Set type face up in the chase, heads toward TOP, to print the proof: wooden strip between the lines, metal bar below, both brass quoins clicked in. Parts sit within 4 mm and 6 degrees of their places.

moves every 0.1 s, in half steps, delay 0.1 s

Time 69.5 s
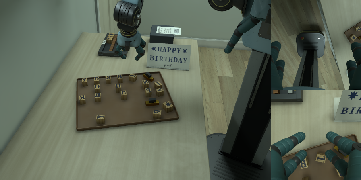C538 R498632472505590543599501486034t519475631i519525631m481525631r481475631e526530496 L571576381500600500412500547112t519566631i519434631m481434631r481566631e646534373

R570500332496504498500
R569500334
R570504332
R570518335
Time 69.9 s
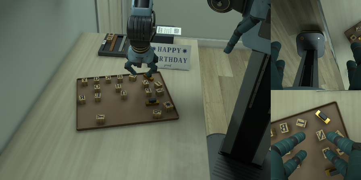C538 R509632443505590543599501485034t519475631i519525631m481525631r481475631e517538477 L571576381500600500412500547112t519566631i519434631m481434631r481566631e646534373

R568538342e492540354
R557552377e495548381
R541558418
R524544458
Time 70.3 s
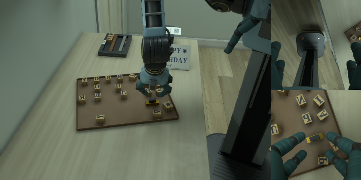C538 R517636421505590543599502485034t519475631i519525631m481525631r481475631e516541460 L571576381500600500412500547112t519566631i519434631m481434631r481566631e646534373

hold
hold
hold
hold
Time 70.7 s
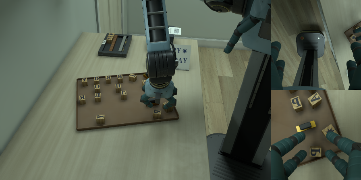C538 R519641416506590542599500484034t519475631i519525631m481525631r481475631e516545454 L571575382500600500412500547112t519566631i519434631m481434631r481566631e646534373

hold
hold
hold
R500498500
hold
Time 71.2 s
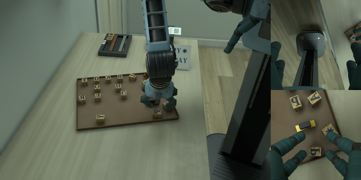C538 R519642416507591542599500484034t519475631i519525631m481525631r481475631e516545454 L571576381500600500412500547112t519566631i519434631m481434631r481566631e646534373

hold
hold
R501506501
R500514503500502500500
R500524503
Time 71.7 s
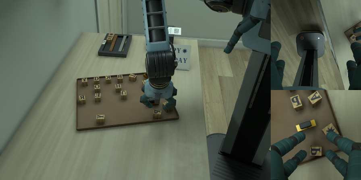C538 R519642416507591542599500484034t519475631i519525631m481525631r481475631e516545454 L571576381500600500412500547112t519566631i519434631m481434631r481566631e646534373

R501530501
R503528503
R503522500
hold
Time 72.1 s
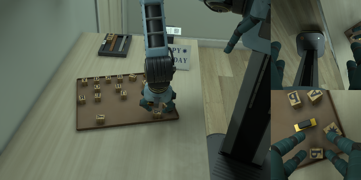C538 R519646416507591542599500483034t519475631i519525631m481525631r481475631e516547452 L571576381500600500412500547112t519566631i519434631m481434631r481566631e646534373

hold
hold
hold
Rt500504500i500495500m500495500r500504500
hold
